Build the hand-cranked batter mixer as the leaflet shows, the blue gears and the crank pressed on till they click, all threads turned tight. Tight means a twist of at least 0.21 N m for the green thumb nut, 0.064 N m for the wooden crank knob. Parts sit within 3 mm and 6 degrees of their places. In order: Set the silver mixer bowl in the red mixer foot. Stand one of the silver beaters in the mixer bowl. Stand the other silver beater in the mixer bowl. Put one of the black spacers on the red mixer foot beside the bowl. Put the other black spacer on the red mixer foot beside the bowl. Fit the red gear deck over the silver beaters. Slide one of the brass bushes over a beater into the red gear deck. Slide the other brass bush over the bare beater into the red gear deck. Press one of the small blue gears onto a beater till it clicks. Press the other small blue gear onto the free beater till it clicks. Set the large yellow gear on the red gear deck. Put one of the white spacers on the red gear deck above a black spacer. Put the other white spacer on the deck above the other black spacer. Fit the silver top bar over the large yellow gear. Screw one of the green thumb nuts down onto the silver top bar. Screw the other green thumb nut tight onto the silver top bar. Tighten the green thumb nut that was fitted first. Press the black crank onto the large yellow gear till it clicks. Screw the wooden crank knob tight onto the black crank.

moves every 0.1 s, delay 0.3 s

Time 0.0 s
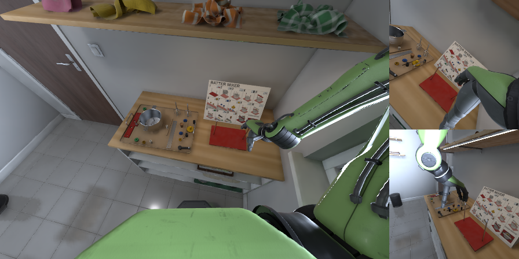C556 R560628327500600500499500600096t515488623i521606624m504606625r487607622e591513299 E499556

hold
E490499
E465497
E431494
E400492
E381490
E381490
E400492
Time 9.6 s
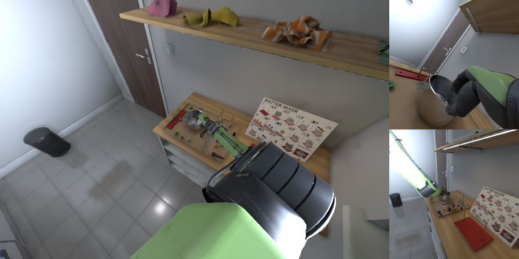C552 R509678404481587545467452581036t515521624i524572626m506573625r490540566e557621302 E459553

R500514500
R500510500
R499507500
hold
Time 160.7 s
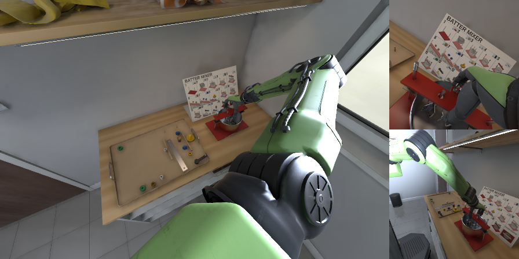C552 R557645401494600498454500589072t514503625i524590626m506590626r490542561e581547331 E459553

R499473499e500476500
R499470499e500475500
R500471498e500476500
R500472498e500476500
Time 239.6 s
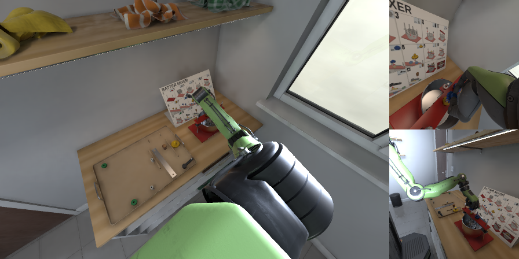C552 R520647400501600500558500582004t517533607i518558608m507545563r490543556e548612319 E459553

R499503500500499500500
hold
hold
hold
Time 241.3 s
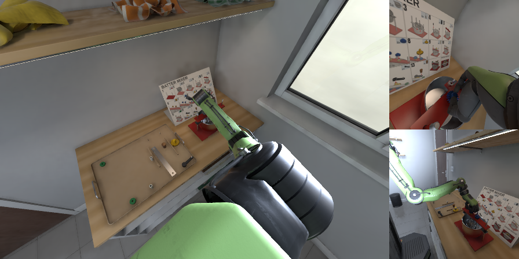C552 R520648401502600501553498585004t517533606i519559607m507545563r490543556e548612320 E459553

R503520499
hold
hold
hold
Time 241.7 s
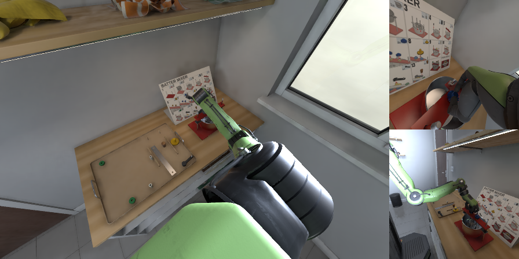C552 R519646402501600502553498585004t518533605i518560605m507545563r490543556e548612321 E459553

R503517499
R503511499e501496496
R503504499e501489496
R503499500e501486496
R503498499e501490498
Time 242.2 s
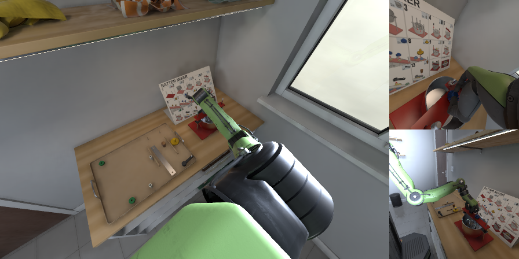C552 R519646402501600502553498585004t518533605i518560605m507545563r490543556e548612321 E459553

hold
Rt501507497i502491496
Rt500504498i501494497
hold
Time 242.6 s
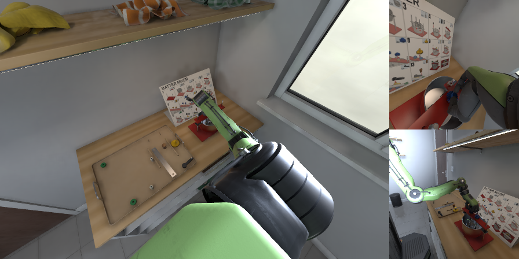C552 R520651400502600500553499585003t518533606i518559608m507545563r490543556e548613318 E459553

hold
R499500500t500502499i501497499
Rt501500500i501500500
R500500500t500498500i500501500
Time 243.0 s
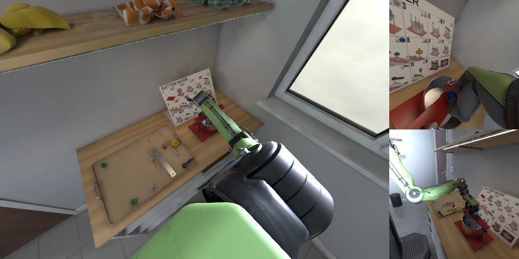C552 R520651400502600500553499585004t518533606i518558608m507545563r490543556e548613318 E459553

R500500500t500497500i499503500
Rt500495501i499504499
Rt499493500i499508500m500499503r500499503
Rt499496500m500499506r500499505
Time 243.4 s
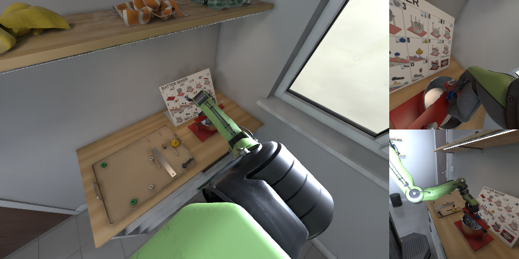C552 R520651400502600500553499585005t518532607i519560608m507545563r490543556e548613318 E459553

Rt499499499r500499505
R500496500500501500500m500500506r500499506
R500487500500503500500m500500506r500499505
R499478500500503500500i500500499r500499504
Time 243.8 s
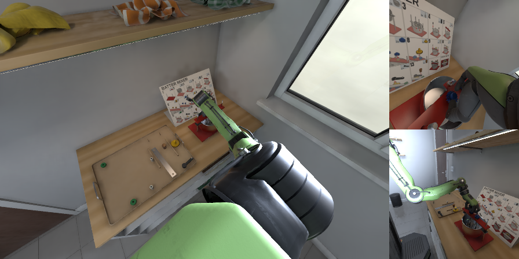C552 R520651400502600500553499585015t517525607i517567608m507544567r490542559e548613318 E459553

R497478499501501499500
R496484499501498499500r500500501
R498492499r500500501
hold
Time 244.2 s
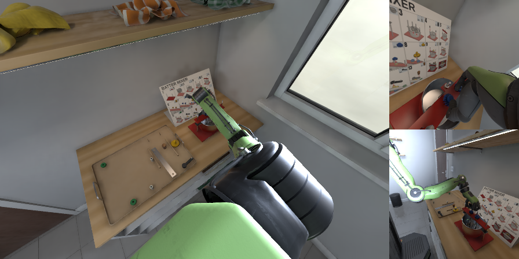C552 R520645400502600500556499583014t517526606i517568608m507544573r490540565e548612319 E459553

hold
hold
hold
hold
R499500499
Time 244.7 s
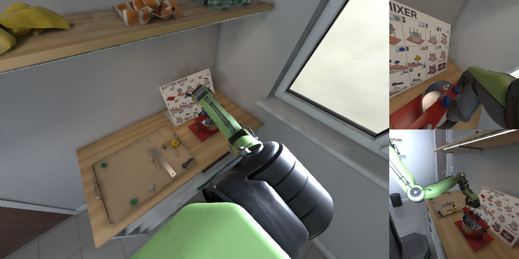C552 R519642400503600501554498584014t517526606i517568607m507544574r490540566e548611320 E459553

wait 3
Ri500500501
Rt501496506i499505508m499500507
Rt501485515i501518516m498506526
Rt500472517i504531515m498531545
R500500500t500468510i504528508m497555542
Rt498476503i506518501m500550524
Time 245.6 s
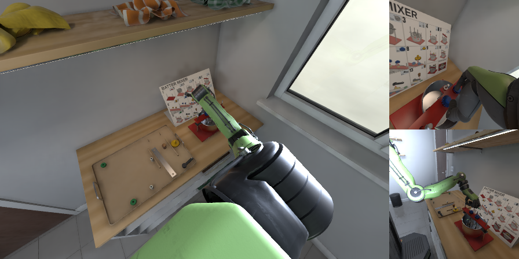C552 R519642400503600501554498584015t517526607i517569610m506543575r490540566e548611320 E459553

Rt498488499i504508499m503534506
Rm503515500
hold
Rt499499500
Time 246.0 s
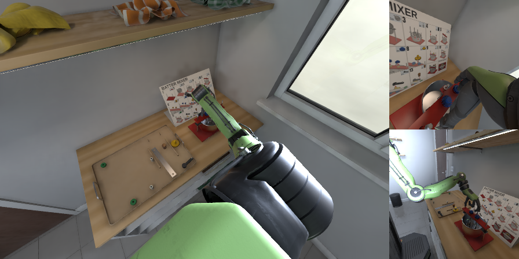C552 R519642400503600501554498584089t517492624i521603625m503591625r490540566e548611320 E459553

Rt499502501i500497501m501500500
R495494498500497499500t500514501i500488501m500491499
R488485495501492498500t500511501i500485501m500489500
R480480491502487498500t500512500i500488500m500488500
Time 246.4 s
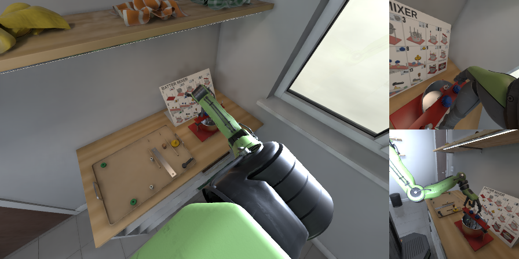C552 R519642400503600501554498584096t515488623i524606624m506606626r490540566e548611320 E459553

R474480487502483498500t500511500i500489500m500487500
R469485484502481499500t500513500i500488500m500488500
R467489482502481499500t500514500i500488500m500488500
R466494480502481500500t500512500i500488500m500488500
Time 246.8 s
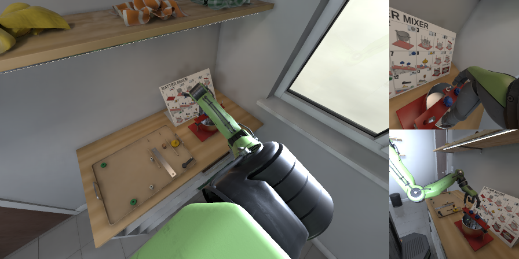C552 R514636397505600503543495590075t515502624i524590625m506594625r490540566e548611320 E459553

R465497479502481500500t500510500i500495500m500488500
R464501478502481501500t500502500i500495500m500495500
R463504477502481501500t500502500i500497500m500496500
R462509475502481502500t500502500
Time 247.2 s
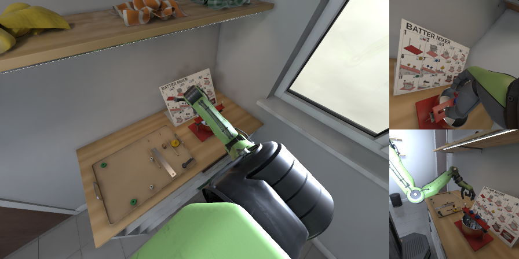C552 R501632390505600507517492598044t515518624i524575626m506578625r490540566e545615316 E459553

R461514474501480502500t501514497i499493498m500492498r500500498
R461521473500481502500t500504499i500497499m500498499r500500499
R462528473499482502500t500499500i500501500m500501500r500500501
R466536475497485501500r500500501
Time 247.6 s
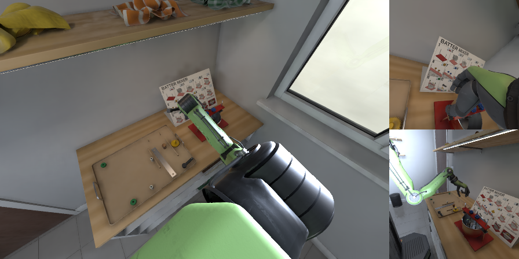C552 R486634381500599511490489599035t515521624i524571625m506572625r490540566e540621309 E459553

R472542478496488500500
R479544483495491499500
R486543488495493498500
R492538492495495497500
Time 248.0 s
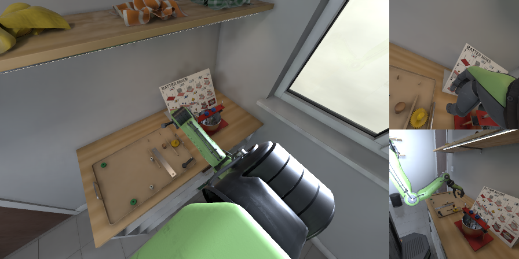C552 R472646371497600508467491594032t515524624i523571625m506571625r490540566e533628298 E459553

R496533494496497498500
R498526497498498499500
R499521498
R500513499
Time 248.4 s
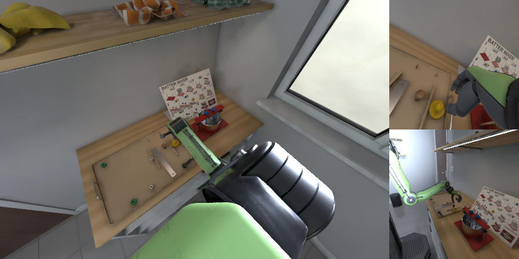C552 R467663366500600501458499591033t515523624i523571625m506571625r490540566e528630291 E459553

R500506500
hold
hold
hold
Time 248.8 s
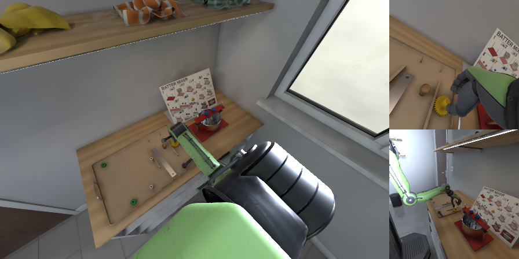C552 R467671365500600500457500590033t515523624i523571625m506572625r490540566e527631289 E459553

hold
R501508500
R501516501500499500500
R501520501
R500517501
R500514500500499500500
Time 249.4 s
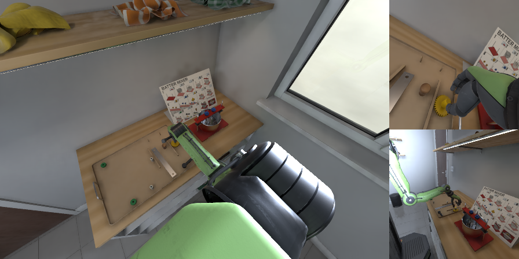C552 R467673365500600500457500590033t515523624i523571625m506572625r490540566e527631289 E459553

R500511499
hold
R501502500
hold
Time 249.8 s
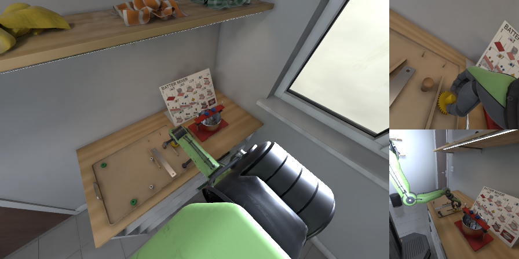C552 R467679365500600500456500590033t515523624i523571625m506572625r490540566e527631289 E459553

Rt500504500i500496500m500496500
R500500500
Rt500504500i500496500m500496500
Rt500503500i500496500m500496500
Rt500503500i500496500m500496500
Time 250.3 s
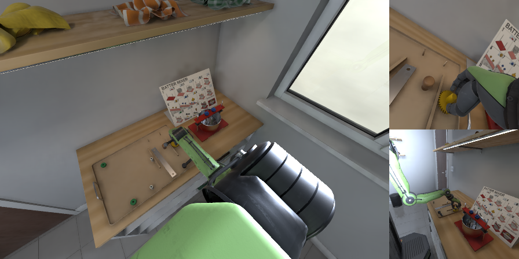C552 R467680365500600500456500590030t515525624i523569625m506570625r490540566e527631288 E459553

Rt500503500i500496500m500496500
Rt499503500i500496500m500496500
Rt499503500i500496500m500496500
Rt500503500i500496500m500496500
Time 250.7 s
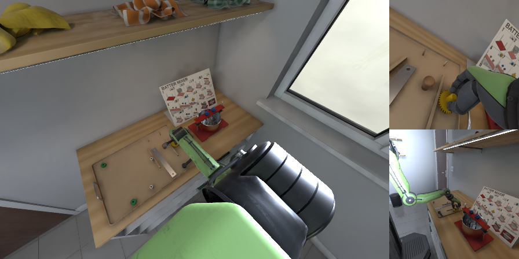C552 R467680365500600500456500590020t516529624i523564625m506565625r490540566e527631289 E459553

Rt500504500i500496500m500496500
Rt500499500i500495500m500496500
Rt500503499i500499499m500499499
Rt501511497i499496498m500496498r500500498
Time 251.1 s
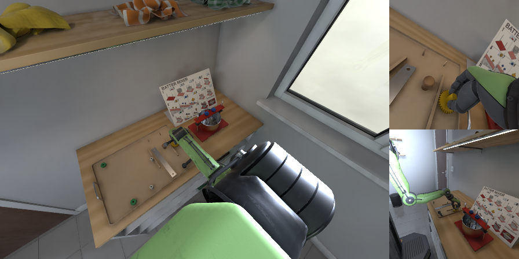C552 R467680365500600500456500590013t515532624i524560625m506560625r490540566e527631289 E459553

Rt502520493i499494497m499493496r500500497
Rt502521493i498491497m499491496r500500497
Ri498490497r500500497
Rr500500497
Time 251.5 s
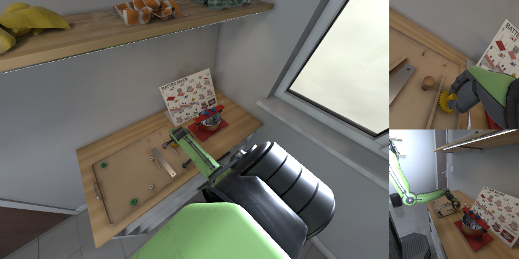C552 R467680365500600500456500590011t515533624i524558625m507559625r490540565e527631289 E459553

Ri498490496r500500497
Rm500491496r500500497
R500498500
R500492500r500501497e500492500
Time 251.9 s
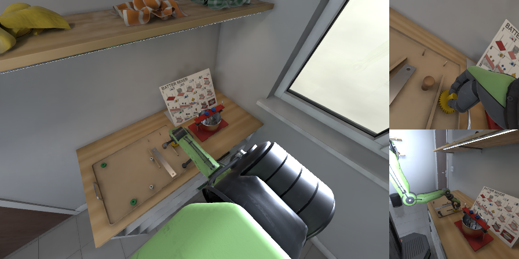C552 R467680365500600500456500590009t515534624i523558625m506559625r490540561e527631289 E459553

R500483500e500483500
R500475500e500477500
R500472500r500501499e500477500
R500473500e500477500
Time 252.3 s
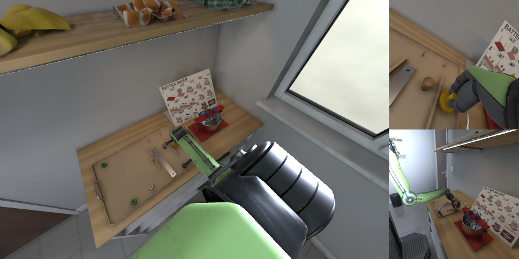C553 R467680365500600500456500590009t515534624i523558625m506559625r490541558e527632288 E459553

R500475500e500477500
R500477500e500477500
R500479500e500477500
R500484500e500477500
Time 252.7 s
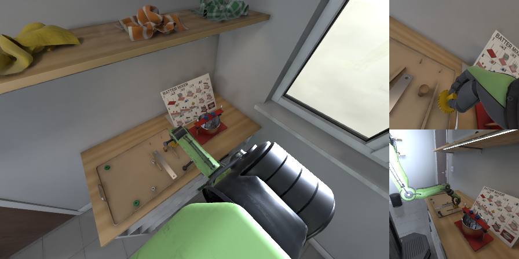C552 R467679365500600500456500590009t515534624i523558625m506559625r490542556e527633289 E459553

R500491500e499485500
hold
hold
hold
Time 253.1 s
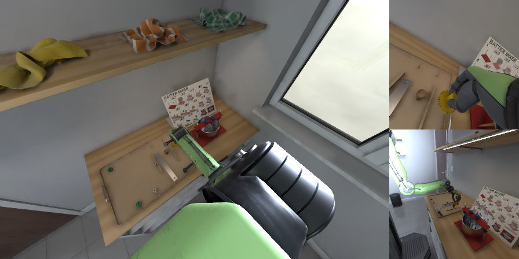C552 R467680365500600500456500590009t515534624i523558625m506559625r490542556e527632289 E459553

hold
R501486503501502500500
R503471507501503501500
R509460513502506501500
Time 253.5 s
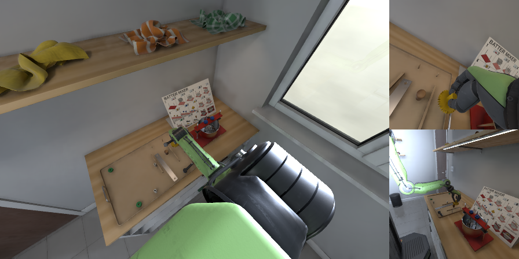C552 R467681365500600500456500590009t515534624i523558625m506559625r490542556e527631288 E459553

R515457518502509500500
R522458524501512499500
R526463528500515499500
R531469531500517499500
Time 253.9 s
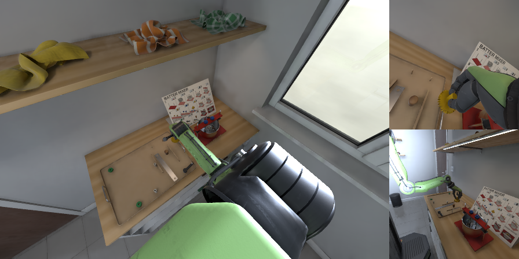C552 R470669369499600502461498592009t515534624i523558625m506559625r490542556e529631291 E459553

R533473533500518498500
R535478532500518498500
R535481531500519499500
R536485530499519499500
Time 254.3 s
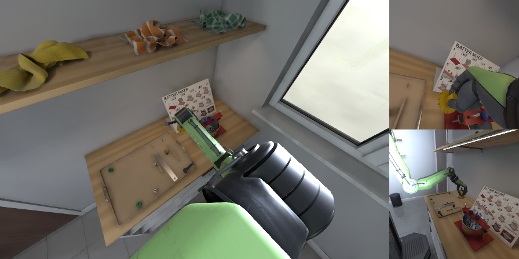C552 R480655381501600503482498598009t515534624i523558625m506559625r490542556e533626301 E459553

R536486529499519499500
R536488527500519499500
R536489526500519500500
R535492524500518500500
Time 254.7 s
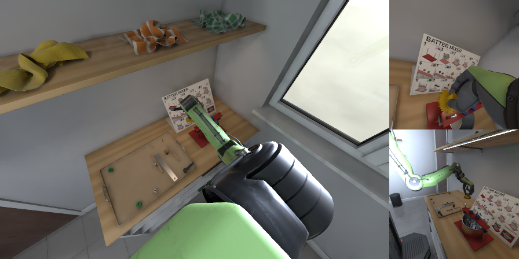C552 R494648393503600501509499600009t515534624i523558625m506559625r490542556e537619312 E459553

R533493522500517501500
R530494518501516501500
R526495515501514501500
R521496511501511501500
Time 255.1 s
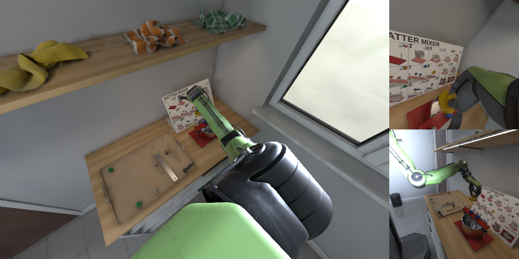C552 R508644404503600499534499594009t515534624i523558625m506559625r490542556e540613320 E459553

R517497508500510501500
R512498505500508501500
R508498503500506501500
R505499501
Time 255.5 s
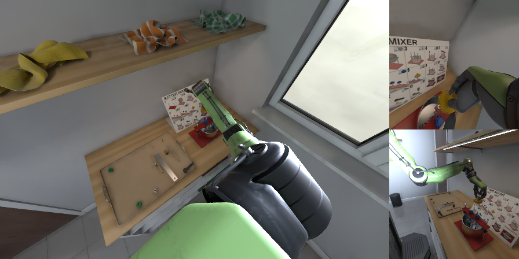C552 R518642410501600500551499586009t515534624i523558625m506559625r490542556e542608324 E459553

hold
hold
hold
R500500499
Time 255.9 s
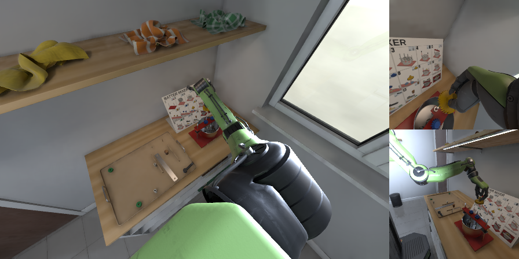C552 R521642411500600500557500582009t515534624i523558625m506559625r490542556e542606326 E459553

R500505499e500506500
R500513500e500514500
R500521500e500521500
R499525500e500523500
R499524500e500523500
